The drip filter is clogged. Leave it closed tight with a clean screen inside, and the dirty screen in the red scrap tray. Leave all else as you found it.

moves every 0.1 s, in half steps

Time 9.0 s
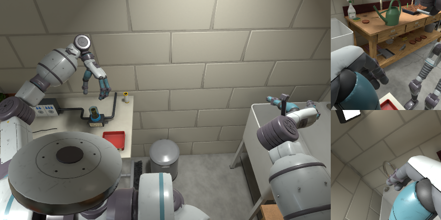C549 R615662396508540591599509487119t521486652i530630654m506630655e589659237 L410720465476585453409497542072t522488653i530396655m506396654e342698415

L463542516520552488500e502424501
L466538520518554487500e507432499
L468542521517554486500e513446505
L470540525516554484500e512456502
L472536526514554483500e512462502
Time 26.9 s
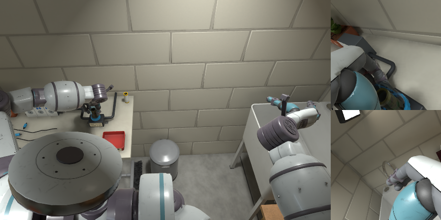C549 R615662396508540591599509487119t521486652i530630654m506630655e589658237 L395775484501600501592499462042t521474653i530410654m506413654e331681408

L501500503498396503500e577530547
L500500500498430503500
L500500500499472502500
hold
hold
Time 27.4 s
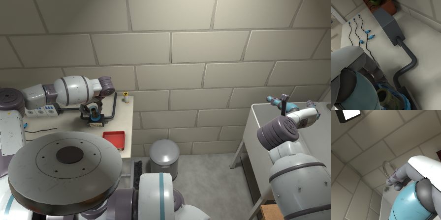C549 R615662396508540591599509487119t521486652i530630654m506630655e589658237 L395775484500600500600500502042t521474653i530410654m506413654e341685414

Lt505470492i500520495m500507497
Lt502488498i500508499m500503499
Lt499500500i499500500m500499500
Lt500501500i500499500
Lm500499500
Lt500500499i500499500m500499500
Lt500501500i500498500m500497500
Lt500506500i500493500m500494500
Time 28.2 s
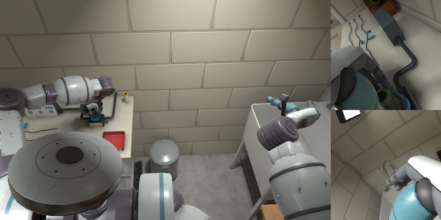C549 R615662396508540591599509487119t521486652i530630654m506630655e589658237 L395775484500600500600500501049t521478653i530406655m506410654e341685414

Lt500507500m500493501
Lt500503500i500497500
L500500500500502500500
L500500500500524500500i500502500
L499502502500552500500t500499500e470482483
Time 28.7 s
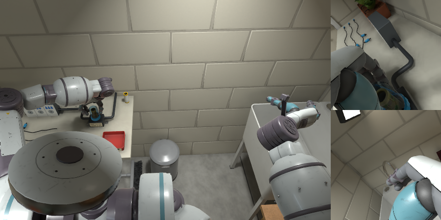C549 R615662396508540591599509487119t521486652i530630654m506630655e589658237 L395775484500600500599500489058t521482653i530402655m506404655e340685413

L500500500500578500500
L498500499501596498500e433470456
L498498499501606498500
L501498498501608498500e414484436
L501502498501608498500e413490431
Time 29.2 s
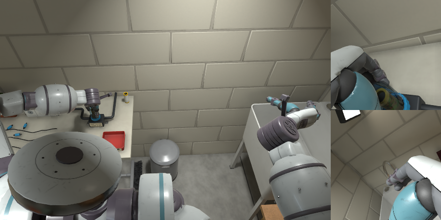C549 R615662396508540591599509487119t521486652i530630654m506630655e589659237 L395775485499600499554500416057t521481653i530403655m506404655e324679402

L500500500500606496500
L500498500500600496500e429498435
L498498499502594497500e449492449
L500498500502582497500e471476466
L499498502500564496500
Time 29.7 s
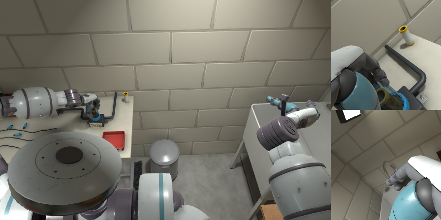C549 R615661396508540591599509487119t521486652i530630654m506630655e589659237 L395775484498600500473500404057t521481653i530403655m506404655e310675389

L502498501500552496500
L499500502499546497500e497488494
L497498501499546497500
L499498502499546497500e488526493
L499500502499546497500
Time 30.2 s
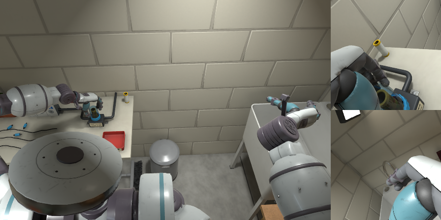C549 R615662396508540591599509487119t521486652i530630654m506630655e589659237 L396775484499600500435500424057t521481653i530403655m506404655e308675387

L497502501499546497500
L499498502501546498500
L500502500500550500500
L502500501500560500500
L502500501500568500500e522550526
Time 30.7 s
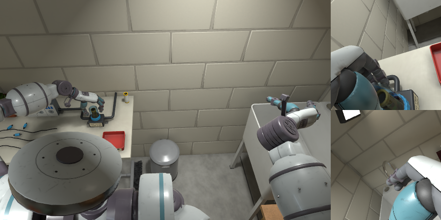C549 R615662396508540591599509487119t521486652i530630654m506630655e589659237 L395775484500600500407500463057t521481653i530403655m506404655e307689389

L500500500500574500500
L500500500500586500500e553536552
L500504500497598501500
L502500501499604502500e587518574
L502502501499606502500
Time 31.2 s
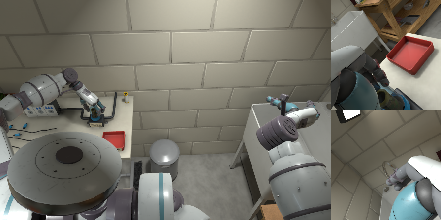C549 R615662396508540591599509487119t521486652i530630654m506630655e589658237 L395775484502600501411501545057t521481653i530403655m506404655e321699402

L502500501500608504500e604500572
L502502501500608504500
L501498503500608504500e598486554
L500502500499608506500
L499498502501608507500e569476532
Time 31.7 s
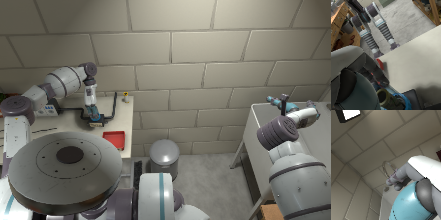C549 R615662396508540591599509487119t521486652i530630654m506630655e589658237 L395775484503600500488500599057t521481653i530403655m506404655e344698416

L499498502502594505500
L499496502502556505500
hold
hold
hold
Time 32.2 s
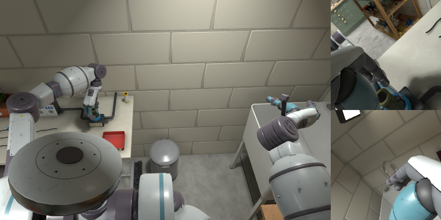C549 R615662396508540591599509487119t521486652i530630654m506630655e589659237 L395775484501600500522500598057t521481653i530403655m506404655e350696419

hold
Lt500499500m500501500
Lt500496500i500504500m500504500
Lt500492500i500508500m500508500
Lt500490500i500510500m500510500
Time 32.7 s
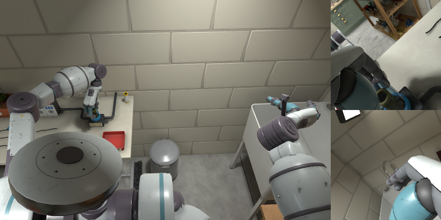C549 R615662396508540591599509487119t521486652i530630654m506630655e589659237 L395775484500600500522500598047t521477653i530408655m506410655e351696419

Lt500499500i500505500m500505500
Lt500499500i500502500m500501500
Lt501484497i500511498m500505498
Lt503469492i500519495m501509496
Lt504462489i499524493m501512496
L498500499500484500500i499524493
L498500499500462500500t504463489i499526493m501513496e489504496
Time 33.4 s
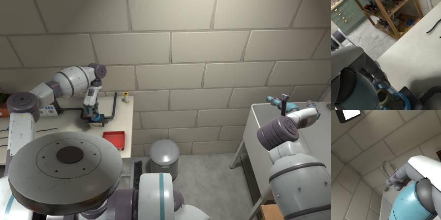C549 R615662396508540591599509487119t521486652i530630654m506630655e589659237 L395775484500600500518500598043t521475653i530410655m506413654e350696419

L498500499500432500500
L500500500500408500500i499525493e453514478
L500500500499396497500
L498500499499392497500e415510455
L499500497499390497500
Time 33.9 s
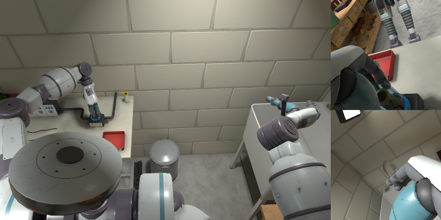C549 R615662396508540591599509487119t521486652i530630654m506630655e589659237 L395775484499600500442499581043t521475653i530411655m506413654e337699412

L501500498499390497500e399496435
L501500498501390498500
L501500498501392498500e405484424
L501500498502400497500
L501500498502408497500e434468438
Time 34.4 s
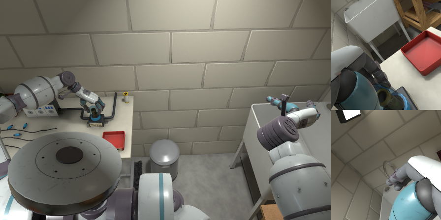C549 R615661396508540591599509487119t521486652i530630654m506630655e589659237 L395775485498600499400498498043t520475653i530411655m506413654e314696396

L501500498502416497500
L504500497502430497500e468454464
L504500497501442498500
L503500499502446501500t506462488
L503500499502448501500
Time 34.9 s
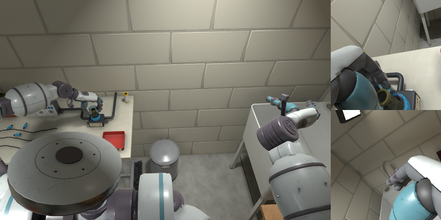C549 R615662396508540591599509487119t521486652i530630654m506630655e589658237 L395774485499600499420499439043t520475653i530411655m506413654e307684387

L503500499501450498500
L501502498501452498500
L504502497500452500500
L504502497502452501500
L504502497501448503500
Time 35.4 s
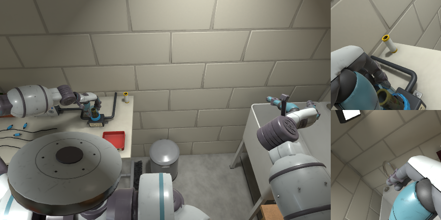C549 R615662396508540591599509487119t521486652i530630654m506630655e589658237 L395774485500600500455500411042t520475653i530411655m506413654e308675387

L503502499499440502500
L503502499500436500500t507462489
L503502499502428501500e524510527
L503502499501414503500
L504502500499402502500e564504561
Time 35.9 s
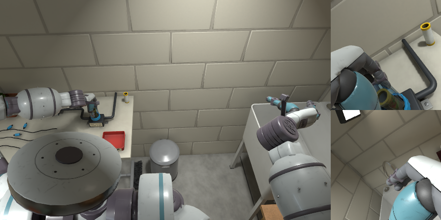C549 R615661396508540591599509487119t521486652i530630654m506630655e589658237 L395774485501600500517500401043t521475653i530411655m506413654e312678393

L503502502499394502500t506463489m500512496e578500569
L503502502498392503500
L502502501498392503500e590514568
L502502501498392503500
L502502501498392503500e587528557
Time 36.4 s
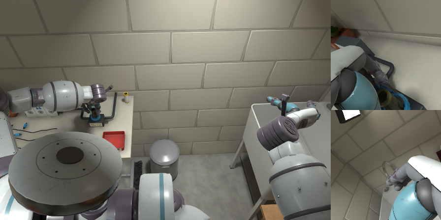C549 R615662396508540591599509487119t521486652i530630654m506630655e589658237 L395774484502600501591499458042t521475653i530411655m505414654e332681408

L501500503498404503500
L501500503498444503500
hold
L500502500499498502500
hold
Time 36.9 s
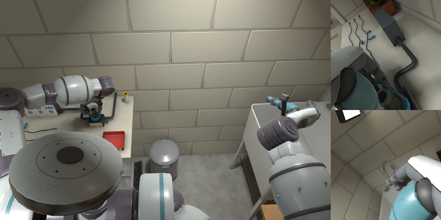C549 R615662396508540591599509487119t521486652i530630654m506630655e589659237 L395774484500600500600500502042t521475653i530411655m505414654e341685414

L501502503
Lt503475494i499516496m501507498
Lt501494499i500504499m500502499
Lt500501500i500499500m500499500
hold
